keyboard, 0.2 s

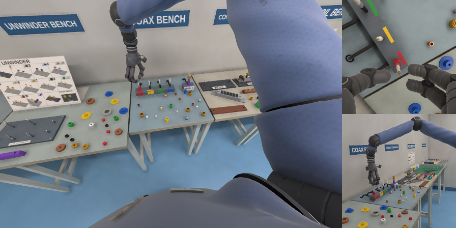R -228 445 675, -4 100 -9, -38 -10 -92, 28, tips 0 -26 158, 15 24 160, -15 24 160. Base. Camera 568, 0 77 64, 100 0 0

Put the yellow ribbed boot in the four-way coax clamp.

> r8 x1
